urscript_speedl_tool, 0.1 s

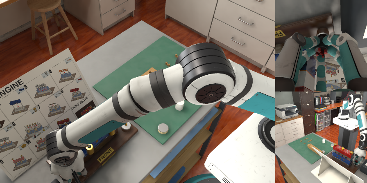R -216 880 365, -9 98 15, -93 -14 34, 23, tips 0 -17 146, 18 -6 146, 12 17 147, -12 17 147, -18 -5 146. Base. Camera 951, 1 78 63, 100 -1 0

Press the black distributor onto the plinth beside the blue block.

speedl(in_tool([0.000, 0.000, -0.005, 0.04, -0.09, -0.04]), a=5)
rq_move(243)
set_thumb([0.000, 0.049, -0.038])
set_index([-0.056, 0.020, -0.055])
set_middle([-0.030, -0.053, -0.059])
set_ring([0.035, -0.052, -0.058])
set_little([0.059, 0.013, -0.055])
set_base([0.000, 0.000, 0.00])
